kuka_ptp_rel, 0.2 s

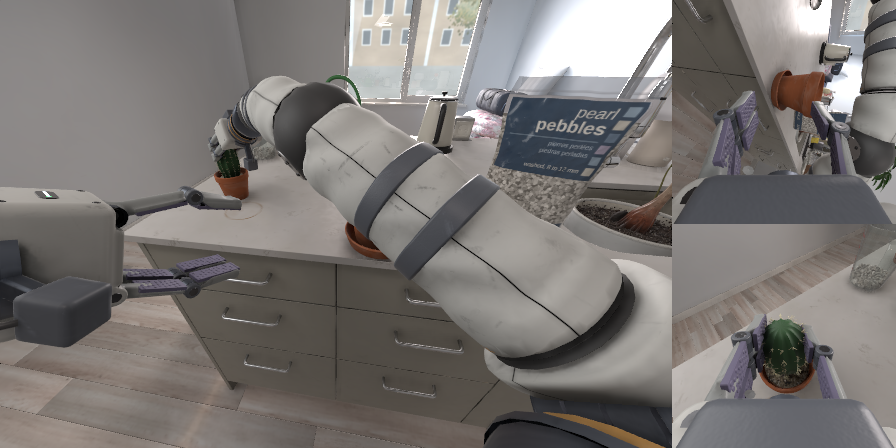R joints 126 -12 -33 39 75 -29 -42, 752 -174 1048, 87 16 -47, 14 -99 -8, 40. L joints 161 31 49 132 -36 4 77, 332 -67 1063, 31 -85 -43, 16 -40 90, 65. Torso joints 430. Camera 91 -53 1217, 67 -49 -56, -59 -80 0

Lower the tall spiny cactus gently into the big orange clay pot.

R: PTP_REL {A1 3.49, A2 0.13, A3 1.42, A4 3.72, A5 0.39, A6 -1.25, A7 -2.69}
R: GRIP(34.5)
L: PTP_REL {A1 -0.10, A2 -0.06, A3 0.00, A4 -0.04, A5 -0.01, A6 0.03, A7 0.00}
